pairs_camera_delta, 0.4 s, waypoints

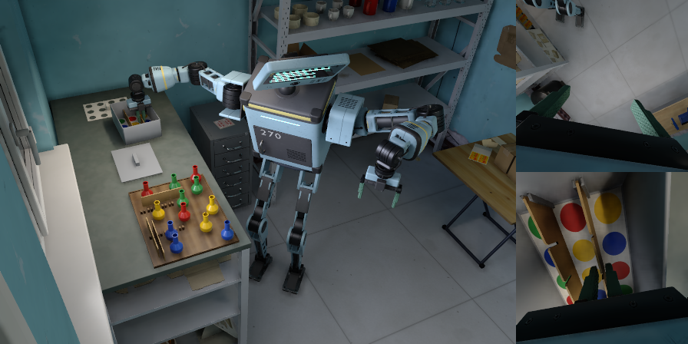R -600 -271 2379, -3 77 64, 88 -28 38, 14. L 426 97 1653, -3 77 64, 93 26 -27, 110. Base. Camera 1376, 3 -77 -64

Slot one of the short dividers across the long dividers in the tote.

R: position x=+8 y=-25 z=-43 rotation rx=-0.1 ry=+2.4 rz=+2.0 | L: position x=+0 y=+0 z=+0 | base forward=+0 left=+0 turn_left=+0.0
